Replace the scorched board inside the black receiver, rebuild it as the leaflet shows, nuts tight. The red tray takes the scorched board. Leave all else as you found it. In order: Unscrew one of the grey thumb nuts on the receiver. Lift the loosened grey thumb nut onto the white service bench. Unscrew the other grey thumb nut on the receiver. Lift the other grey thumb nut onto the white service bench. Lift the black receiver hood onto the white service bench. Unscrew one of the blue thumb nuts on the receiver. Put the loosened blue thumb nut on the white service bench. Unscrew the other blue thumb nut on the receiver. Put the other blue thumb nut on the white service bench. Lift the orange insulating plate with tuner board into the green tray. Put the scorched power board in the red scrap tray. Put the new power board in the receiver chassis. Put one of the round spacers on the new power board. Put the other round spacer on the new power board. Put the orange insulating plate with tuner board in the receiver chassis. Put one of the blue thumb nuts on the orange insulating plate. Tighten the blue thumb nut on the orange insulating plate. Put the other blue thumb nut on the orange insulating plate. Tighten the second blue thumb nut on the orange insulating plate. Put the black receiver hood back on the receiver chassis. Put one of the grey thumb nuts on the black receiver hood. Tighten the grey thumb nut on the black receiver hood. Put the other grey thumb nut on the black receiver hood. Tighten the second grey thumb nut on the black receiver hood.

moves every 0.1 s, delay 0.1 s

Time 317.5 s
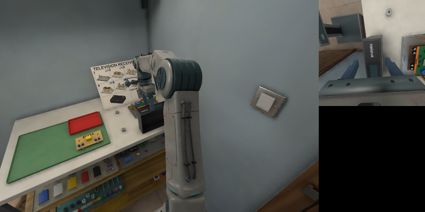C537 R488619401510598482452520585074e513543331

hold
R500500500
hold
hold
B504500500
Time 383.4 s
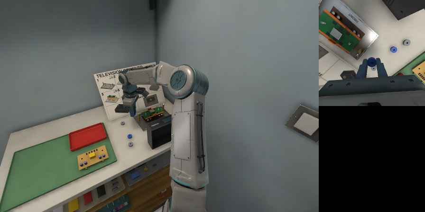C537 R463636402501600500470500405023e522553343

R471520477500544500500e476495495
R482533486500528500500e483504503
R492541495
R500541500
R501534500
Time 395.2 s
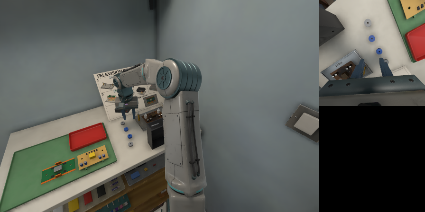C537 R463636397500600500401500490041e513544333

R544500539500480499500
R545500539500480499500e524517518
R544501538500481500500e524519518
R541505534500482500500e521520517
R534508529500485500500e516519515
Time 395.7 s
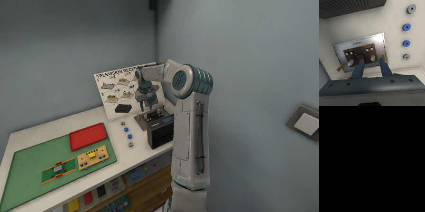C537 R485636416500600499410500457041e524552341

R520506518501491500500
R508502507501496499500
hold
hold
hold
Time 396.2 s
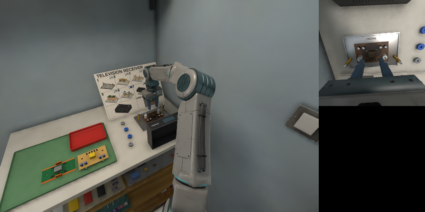C537 R492638422501600500416501446041e529557346

R500513500
R499527500
R499536500
R499534500
R499527499
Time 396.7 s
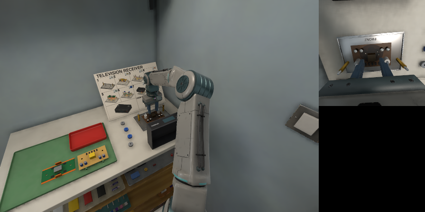C537 R492648422501600500416501446041e528560347

R499520500500500501500
R500511500
hold
hold
hold
R500500500500500500481
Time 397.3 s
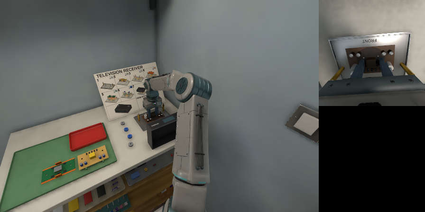C537 R492655422500600500416500446041e528563350

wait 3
R500500500500500500494
hold
hold
R500495500
R500489500
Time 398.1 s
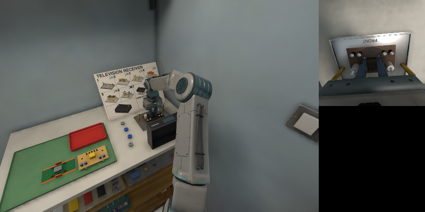C537 R492655422500600500416500447025e528563350

R500482500
R500480500
R500479500e502495495
R500478500
R500473500
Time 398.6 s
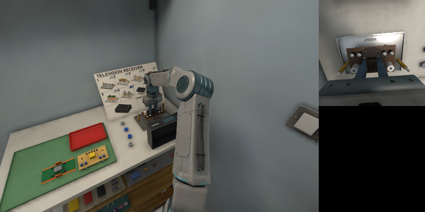C537 R492648422500600500415500447025e529560348

R500471500
R500480499
hold
R500499500
hold
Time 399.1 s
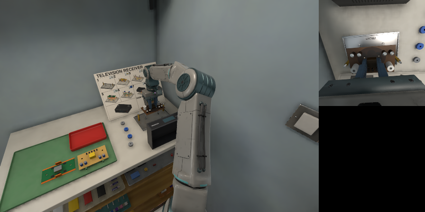C537 R492637422500600500415500447025e528557345

hold
R484500492
R467500484
R453499478500501500500
R450500477e479494497
R449500476500501500500e478496498
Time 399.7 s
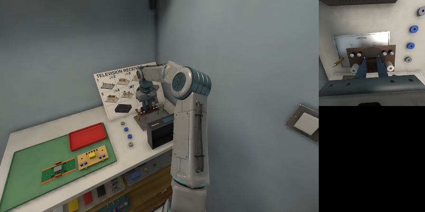C537 R481637417500600500415500447025e524555344

R448500475500501500500e477497498
R448499476e475498498
R448499476500501500500
R448500476
R448500475500501500500
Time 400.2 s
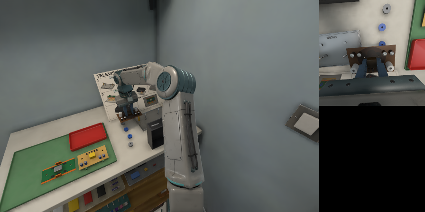C537 R458638406501600500414501448025e511554343

R449500475
R449500476500501501500
R448500476500501501500e471509500
R448499476e469510500
R448499476500501500500e467511498
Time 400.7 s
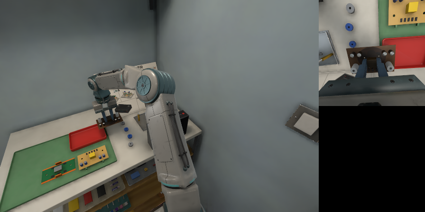C537 R430638393501600500413501450025e496555342

R449499475e465511497
R452500477500501500500
R459500480
R474500488
hold
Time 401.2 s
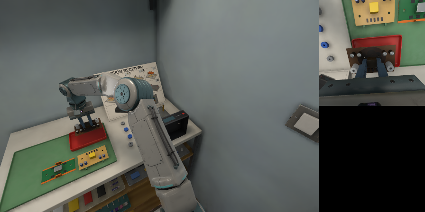C537 R407638383501600500413501451025e480561340

hold
hold
hold
R501511501
R501524502
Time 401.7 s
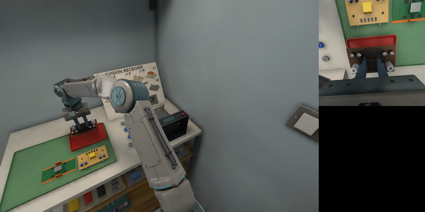C537 R403638381501600500413501451025e478562340

R502534502
R501534501
R501528500
R500521500
R500514500
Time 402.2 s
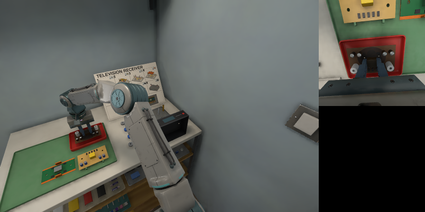C537 R403652382501600500413501451025e477566342

R500508500
R500504500
R500501500500500500515
hold
hold
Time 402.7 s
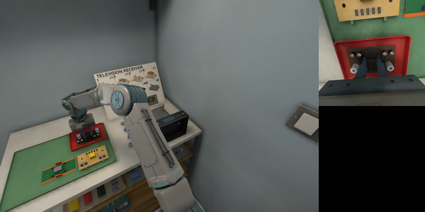C537 R403656382501600500413501451034e476568343

hold
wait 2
R500488500e504497500
R500476500e506493497
R501464498e507487493
R503462494
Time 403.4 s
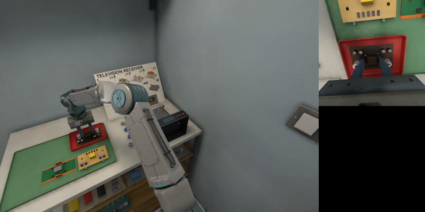C537 R403650382501600500413501451040e477567343

R510470481
R519482467
R524493458
R524497456
R524500456e523472478
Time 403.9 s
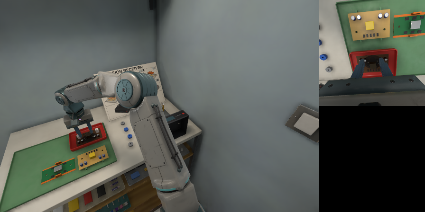C537 R410640368501600500413501451040e484554335

R524501456500501500500e521475478
R522506462
R518510469
R510508482499500500500
R504503493
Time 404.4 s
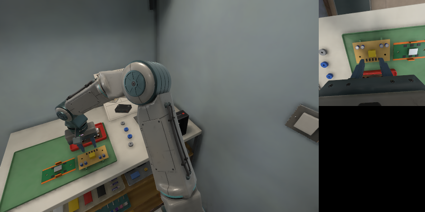C537 R420642351501600501412501452040e493542325

hold
hold
R500516500500499500500
R499531500
R499535500
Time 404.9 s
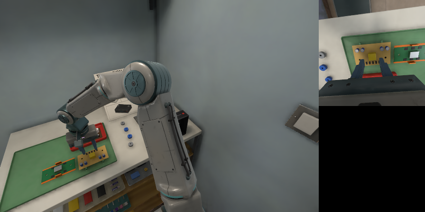C537 R421646349500600500413501452040e493542325

R499525500
R500513499500499500500
hold
hold
hold
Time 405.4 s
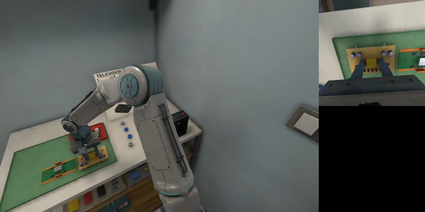C537 R421655349501600500413501451040e489546328

R501499500500500500481
hold
R500500500
hold
R500500500500500500495
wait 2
R500489500
R500476501
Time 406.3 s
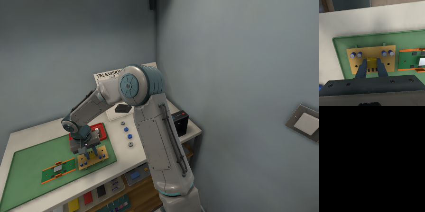C537 R421655349501600500413501451025e489546328

R503460503
R508454508e519486487
R520463521
R532480534
R540494542
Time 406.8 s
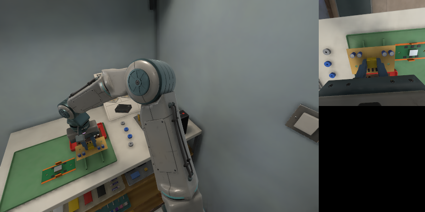C537 R424638352500600500413501450025e497540323

R541499543500499500500
R542500543
R541500543500499499500e522505512
R541500543
R541500543
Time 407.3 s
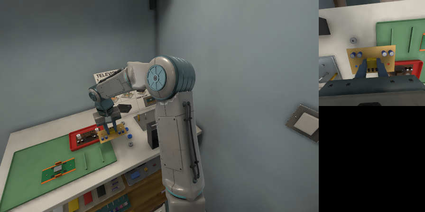C537 R445637373500600500414500450025e508540326

R541500543500499500500
R541499543
R541500543
R541500543e519513516
R541500543500499500500e519515518
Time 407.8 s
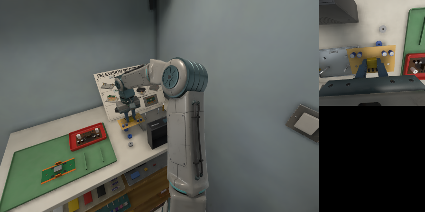C537 R465637394501600499414500448025e517544333

R542500543e518517518
R541500543e516518518
R539502541501499499500e514520518
R533510535
R524519525
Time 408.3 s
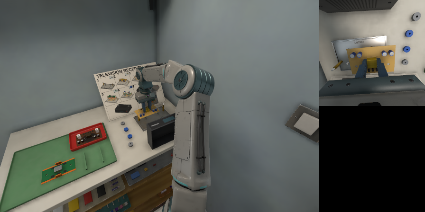C537 R484637413500600499415500448025e526553342

R513516513
hold
hold
hold
hold
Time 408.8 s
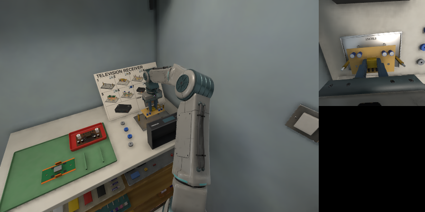C537 R492642422501600500415501447025e528558347

R500504499
R500508499
R500510499
R499508499
hold
